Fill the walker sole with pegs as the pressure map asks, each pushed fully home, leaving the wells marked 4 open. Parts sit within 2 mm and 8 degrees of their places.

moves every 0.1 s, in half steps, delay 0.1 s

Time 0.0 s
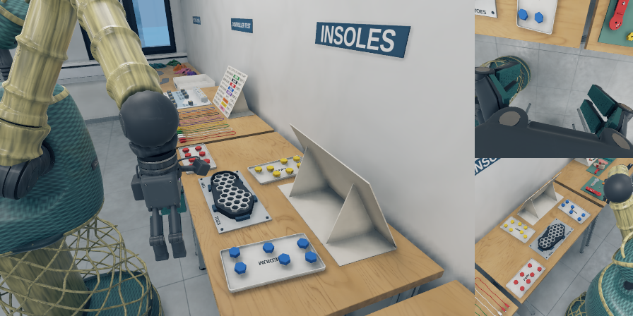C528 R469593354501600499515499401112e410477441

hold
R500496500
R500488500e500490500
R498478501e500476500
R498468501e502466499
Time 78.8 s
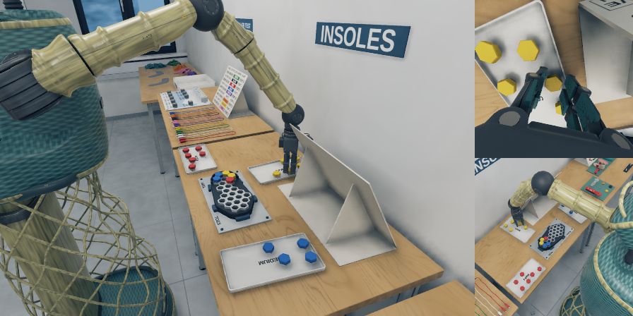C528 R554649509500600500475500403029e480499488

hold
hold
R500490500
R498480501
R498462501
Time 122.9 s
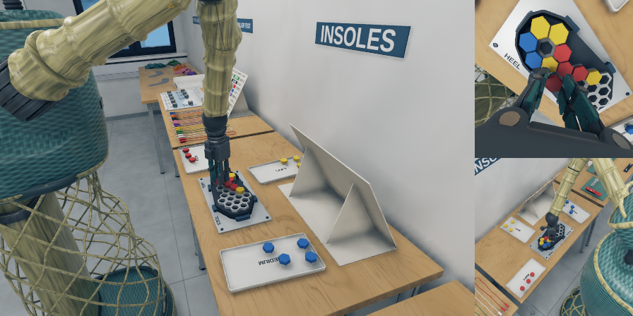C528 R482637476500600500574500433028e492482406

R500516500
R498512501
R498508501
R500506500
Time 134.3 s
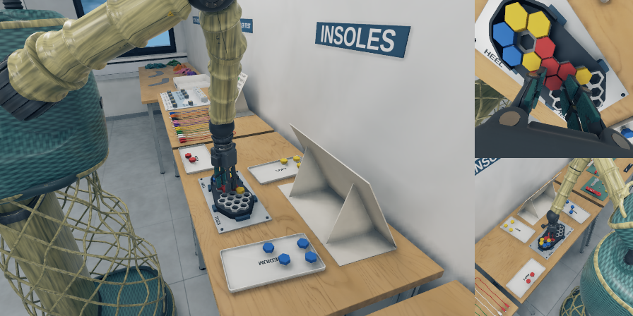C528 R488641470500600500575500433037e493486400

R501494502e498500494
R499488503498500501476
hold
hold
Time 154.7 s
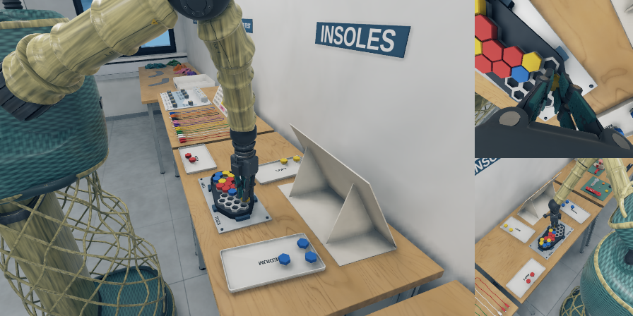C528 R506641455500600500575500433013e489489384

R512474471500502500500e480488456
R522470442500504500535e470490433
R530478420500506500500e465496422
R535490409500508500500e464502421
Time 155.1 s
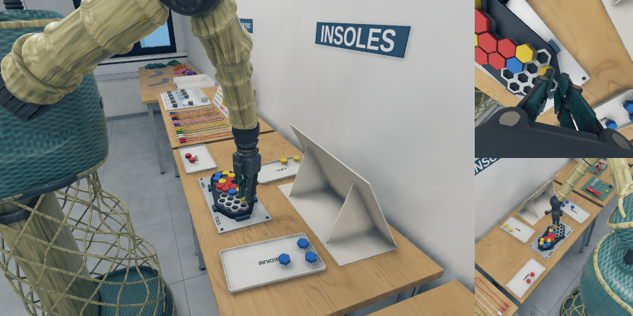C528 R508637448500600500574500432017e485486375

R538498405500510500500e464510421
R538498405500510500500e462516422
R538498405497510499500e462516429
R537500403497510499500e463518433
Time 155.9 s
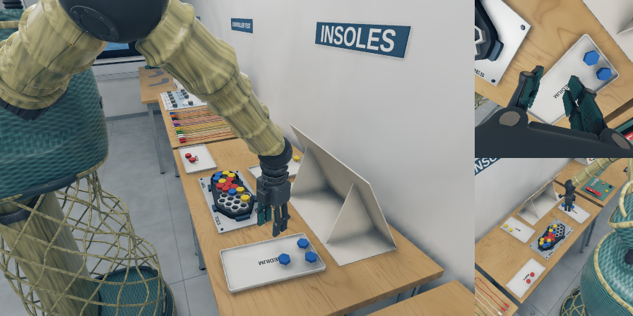C528 R525636406500600501564501423048e468493343

R523530437497508499500
R515536461499506498500
R507532486
R502522499
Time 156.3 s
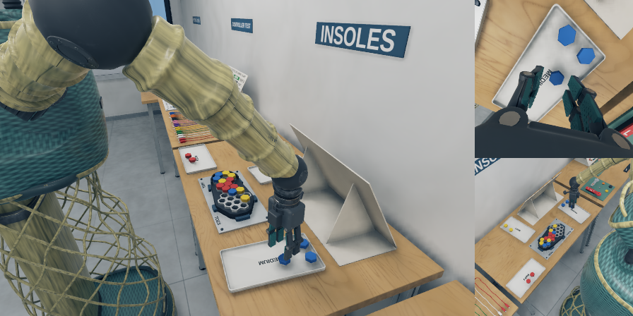C528 R531642392500600500559500419048e466499337

R499508503
hold
hold
hold
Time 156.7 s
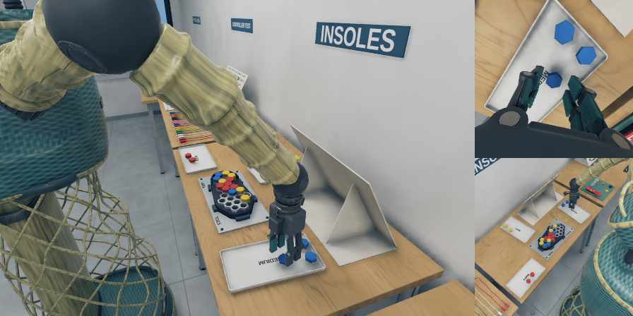C528 R531645391500600500558500419048e468500338

hold
R498506501500500500492
R498512501
R500514500
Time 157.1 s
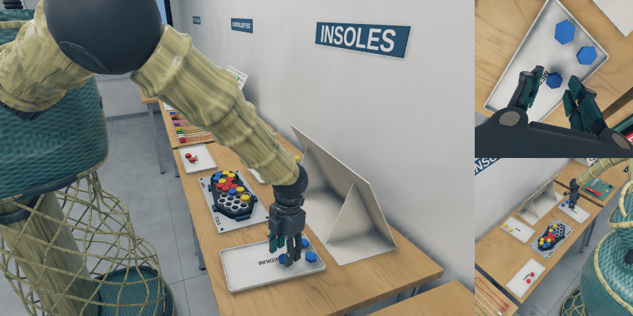C528 R531646391500600500559500419044e468500338

R500512500500502500500
R498508501
hold
R500500500
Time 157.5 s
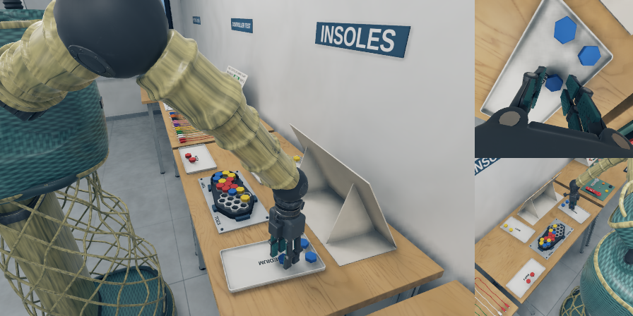C528 R531649391500600500558500418040e469502340

R500500500500500500478e497504495
Re497504495
hold
hold
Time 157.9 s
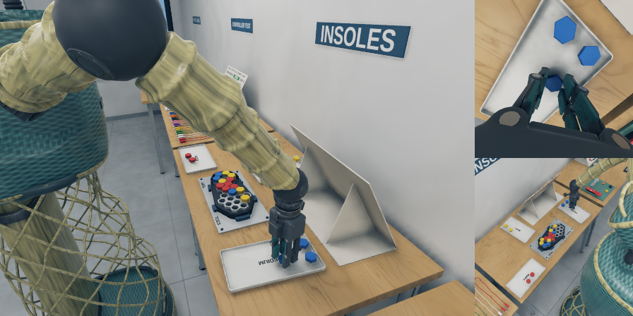C528 R531649391500600500558500418029e469502339

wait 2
R499486503
R498468504
R491444516500498500500e478470488
R481430532500496500500e476464489
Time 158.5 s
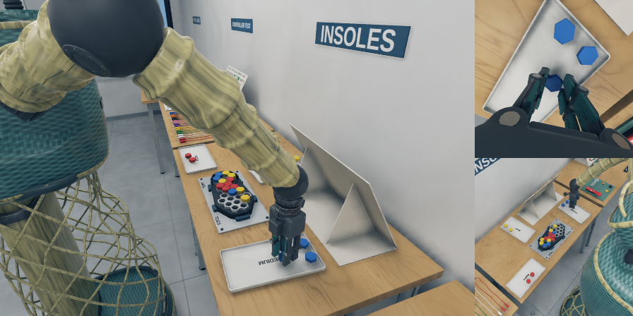C528 R531646391500600500558500418028e468500338

R466438557498494501500e490460507
R451458578498492501500e506460527
R444478593498492501500e521466542
R442490597501492502500e529472550
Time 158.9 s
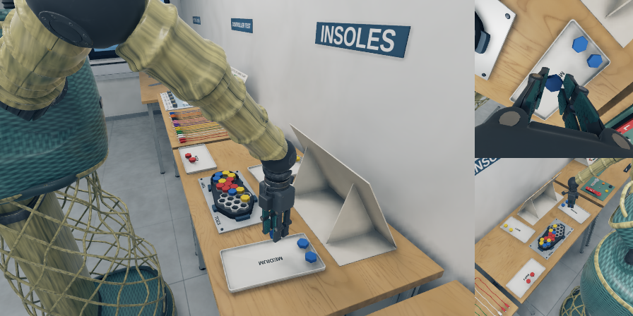C528 R524633403501600500561500421028e465492340

R441496595501492502500e533474557
R441498595500492500500e534478562
R441498595500492500500e536478568
R442498597501492502500e537482569
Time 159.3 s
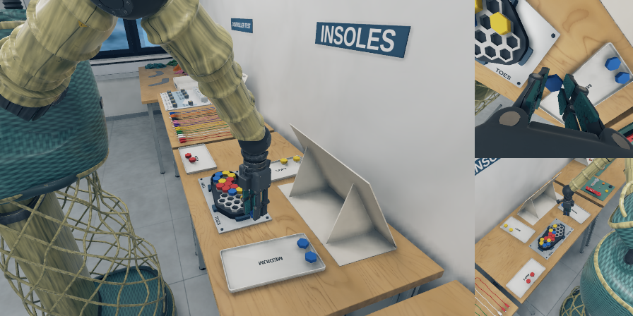C528 R511632423500600499566499425028e473486353

R443500595503492501500e536486572
R442500594502492499500e535488578
R441502592502492499500e534492580
R445502590501492502500e533496582
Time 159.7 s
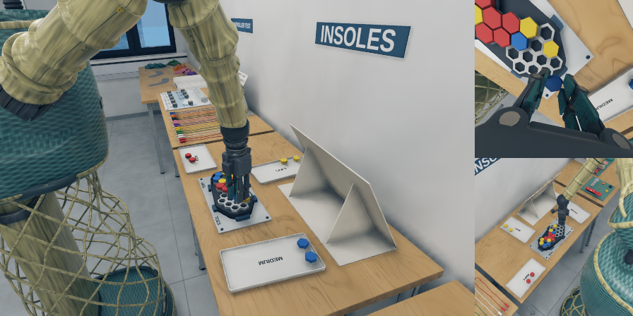C528 R498632444501600499570499429028e481482370

R455506576501494502500e529502572
R465512559501496502500e524508558
R477516534e517512537
R488516515502498499500e511512519
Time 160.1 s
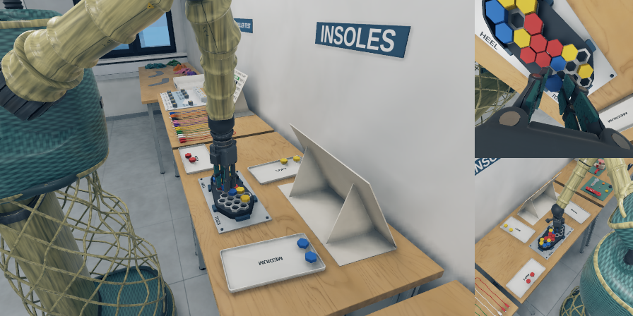C528 R488634461500600499574500432028e488482387

R498508504
hold
R500500500
hold
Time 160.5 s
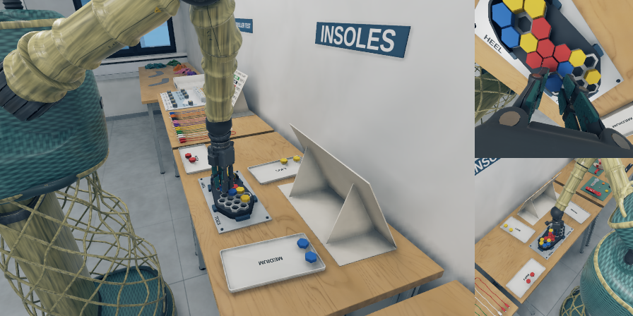C528 R486636463500600500574500433028e489483390

hold
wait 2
R498508501
R500516500
R500518500
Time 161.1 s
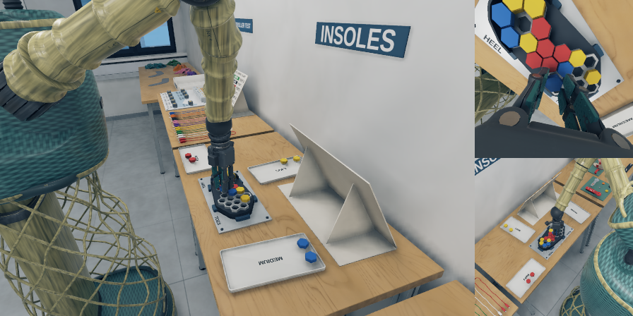C528 R486637463500600500574500433028e489484390

R500516500
R500512500
R500508500
R498506501
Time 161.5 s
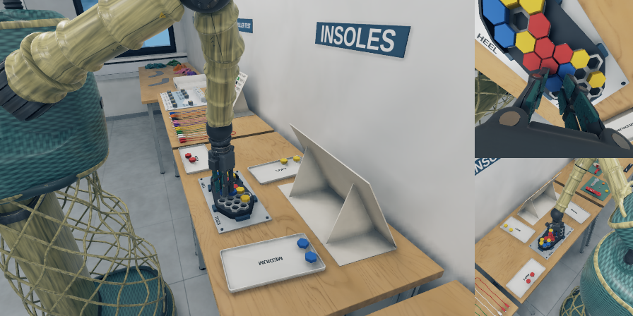C528 R486641463500600500574500433028e491486392

R498502501500500500510
R500500500500500500508
hold
hold
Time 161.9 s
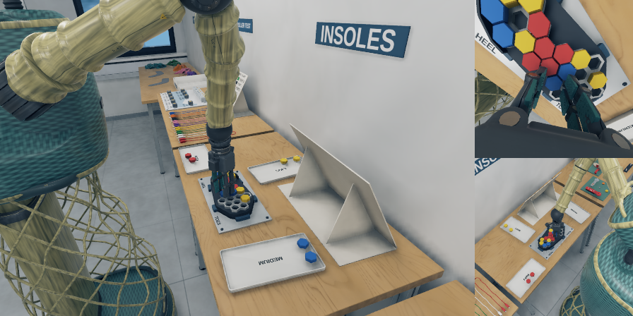C528 R486641463500600500574500433037e491487392

hold
R498494501
R498488501500500500476
hold
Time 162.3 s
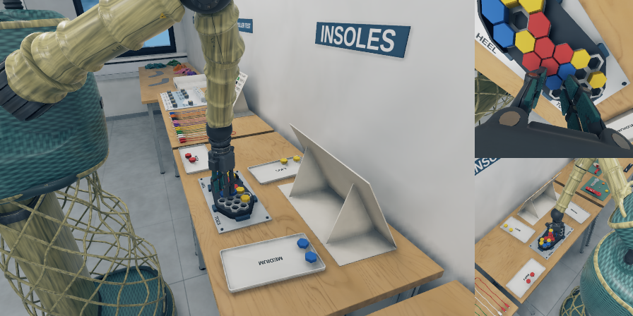C528 R486640463500600500574500433033e491486392

hold
hold
R501500502
R501504502
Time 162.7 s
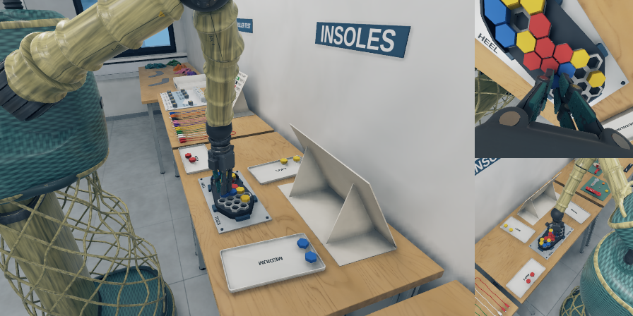C528 R486640463500600500574500433013e490485391

R500510500
R500512500e504514499
R498510501
hold
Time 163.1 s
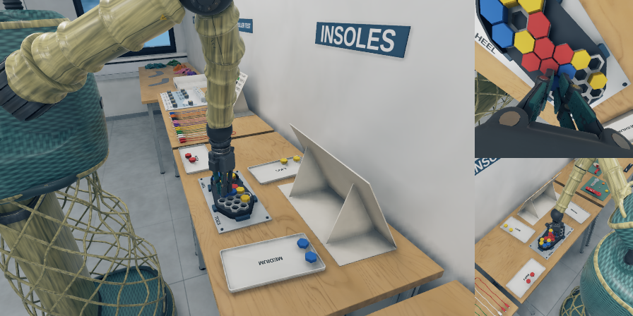C528 R486641463500600500574500433012e491487392

hold
R500494500
R504482507
R524472525
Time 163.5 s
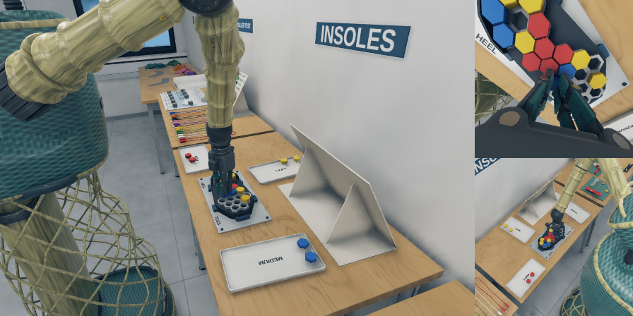C528 R487641463500600500574500433013e491487391

R544470548498500501535e502490525
R562480567498498501500e512504535
R570490576e517514547
R573498577e519522550
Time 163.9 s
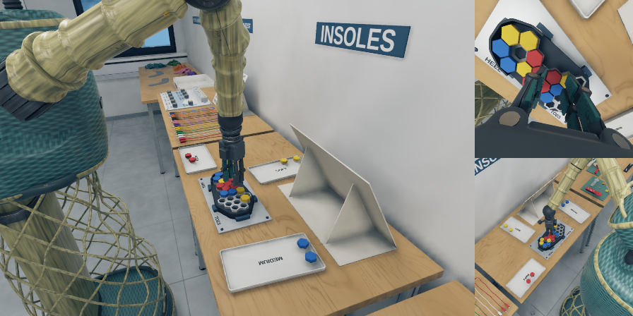C528 R497635474500600500575500434047e491485396

R573498577e519526550
R571500578502498499500e519530550
R572500579e517532551
R574500578e517536554
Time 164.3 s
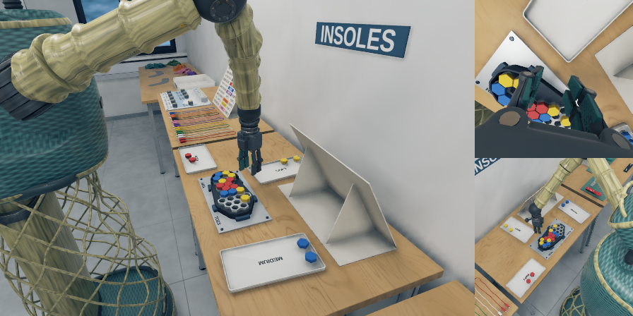C528 R513635491499600500575500434048e496491408

R574500575e516536552
R573500577502498499500e513536556
R572500575e512540557
R573502577e511544560
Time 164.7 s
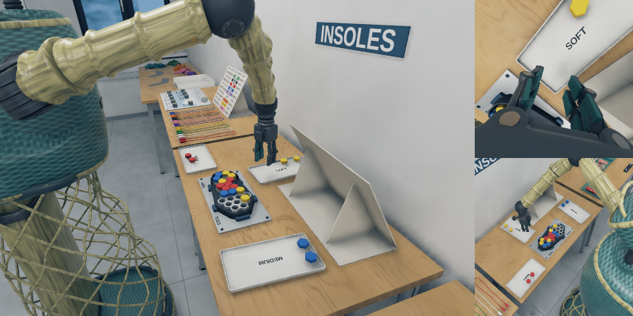C528 R529635509499600500576501435048e499499420

R573506577e509546564
R570512573501498497500e507550568
R564520568e504556564
R549532552e504558553
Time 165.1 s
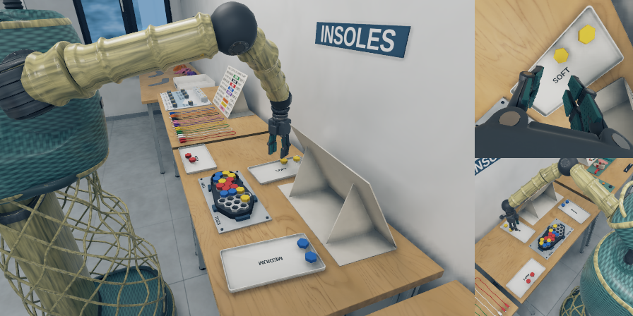C528 R545637525499600500576501436048e501510434

R532540534
R516534516
R504522502
R499510498
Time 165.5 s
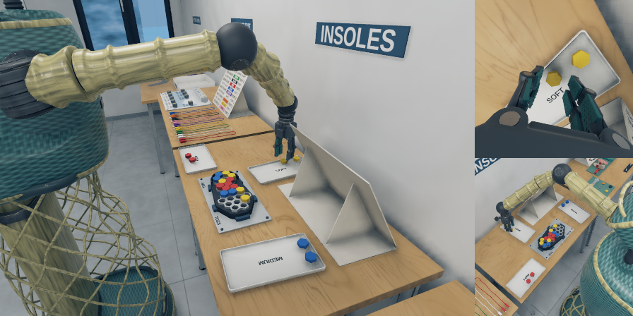C528 R551644532499600500576501436048e502521443

hold
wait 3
R500500500
hold
R500502500
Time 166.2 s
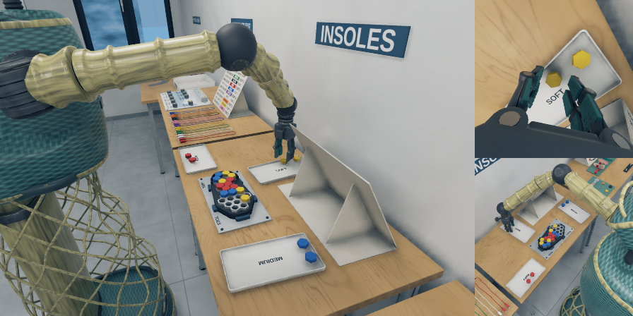C528 R551645532500600500577500436048e502522444

hold
hold
hold
R500506500500498500492
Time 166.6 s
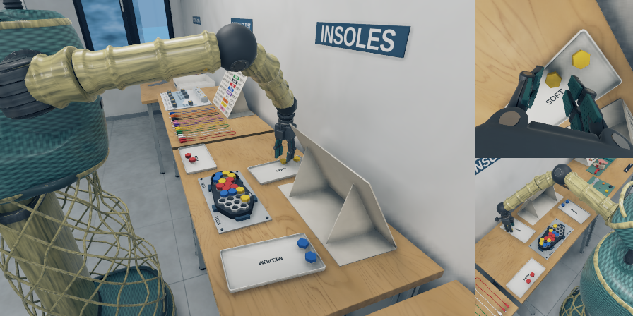C528 R551645531500600500576500436048e502522444

R498514501
R498516501
R501514502
R500508500
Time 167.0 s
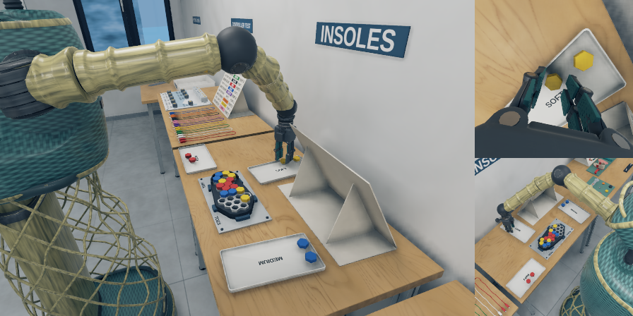C528 R551648532500600500577500436040e502523444

hold
R500500500
hold
R500500500500500500478
hold
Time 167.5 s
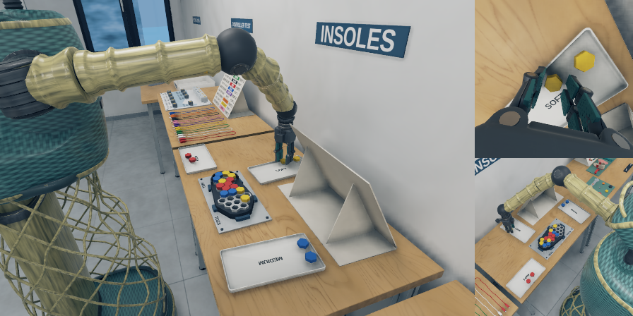C528 R551649532500600500577500436040e502524445

hold
R498498501
hold
hold
hold
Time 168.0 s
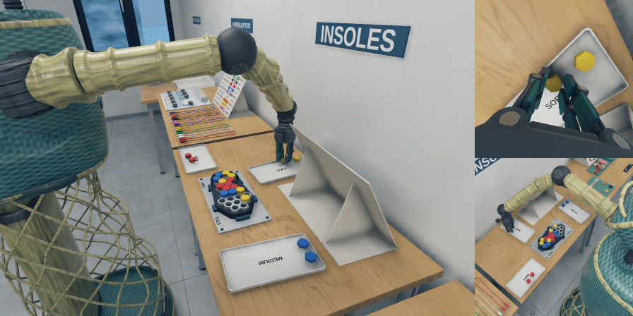C528 R551649532500600500577500436028e502524445

R500486500
R499470498
R492446491e499460477
R479432476e499446460
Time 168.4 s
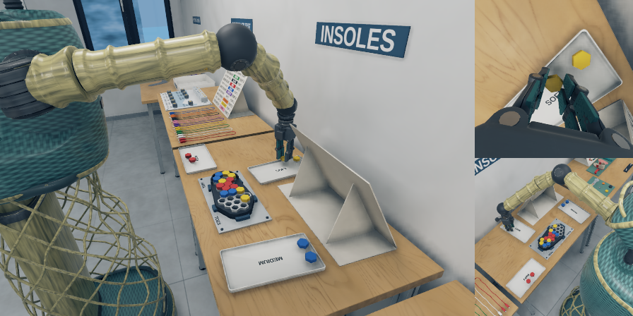C528 R551645531500600500577500436028e502522444

R462436451e496430440
R443456430498502501500e494434427
R434476419
R432490416499502503500
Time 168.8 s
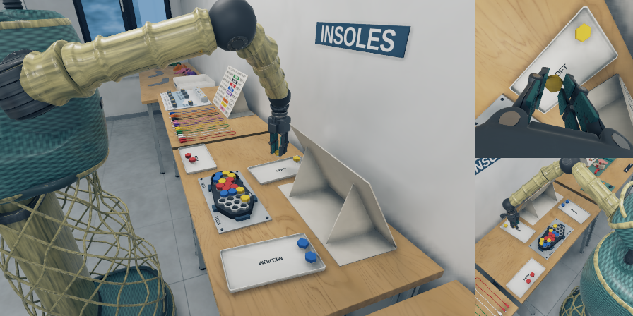C528 R541633519501600500577499436028e501507432

R431498414e490458427
R431500414499502503500e488464428
R430500412e485464431
R430500412498502501500e483466435
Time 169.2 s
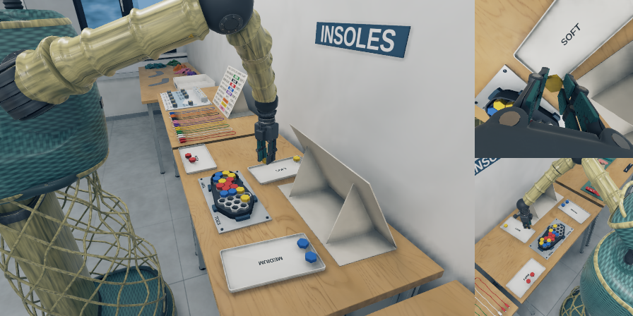C528 R527632501501600501576500435028e498497416

R431500414e481468436
R432500416e479470437
R431500414498502501500e478472438
R431500414e477474436
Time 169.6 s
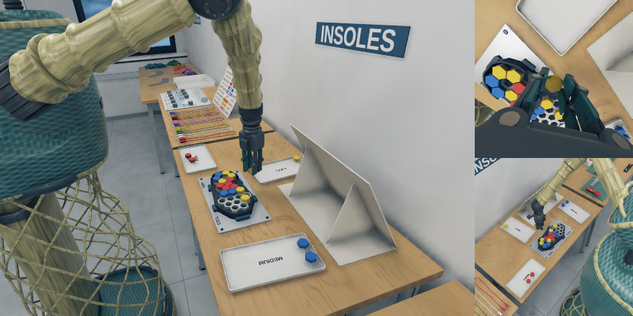C528 R511632482501600501575500434028e494489401

R432502416499502503500e476478439
R436504422e477484441
R444508434e482492452
R457512450e488498467
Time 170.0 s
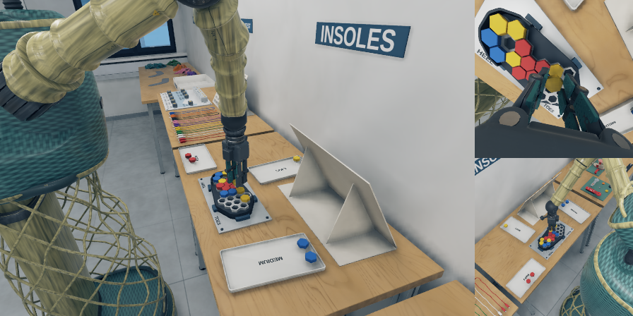C528 R497633464500600501574500433028e489484387

R474516469e496504483
R488516486e502508496
Re504506502
R500502500
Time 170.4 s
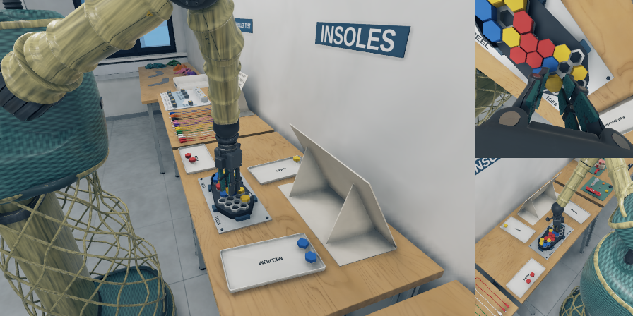C528 R492636458500600500574501433028e487485382

hold
hold
hold
hold
hold
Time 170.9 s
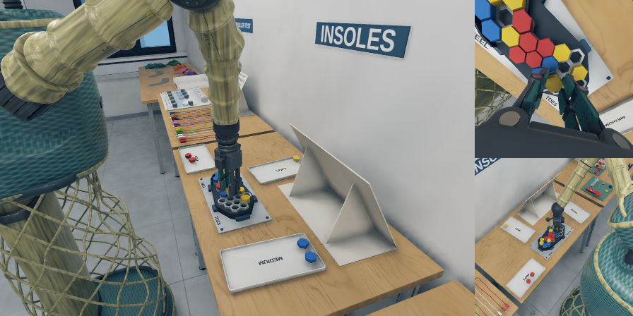C528 R492636458500600500574500433028e487485382

hold
hold
R499500503
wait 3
R497508499
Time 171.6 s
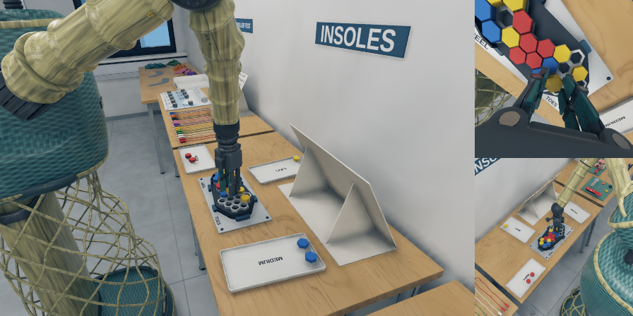C528 R492636458500600500574500433028e488485383

R497516499
R500518500
R500516500
R498512501
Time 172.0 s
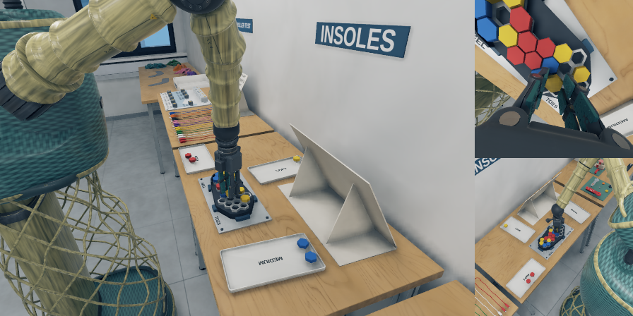C528 R492639458500600500574500433028e489486384

R498508501
hold
R500502500499500498510
R500502500499500498508
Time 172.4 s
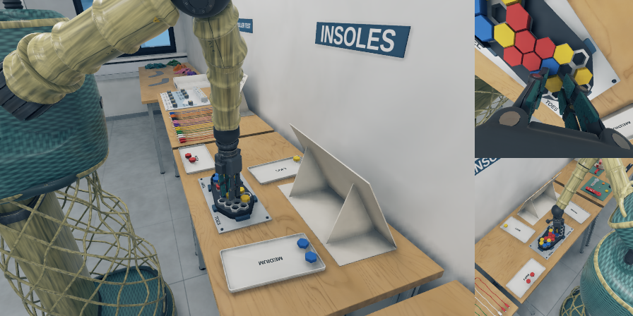C528 R492641458500600500574500433028e490488385

hold
hold
R500500500
R500494500
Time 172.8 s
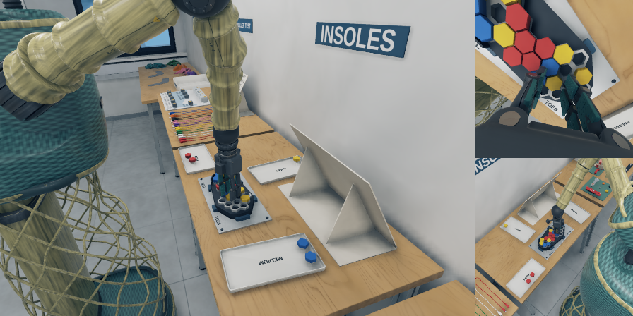C528 R492641458500600500574500433037e490488385

R498488501500500500476e495496489
R498490501
hold
hold
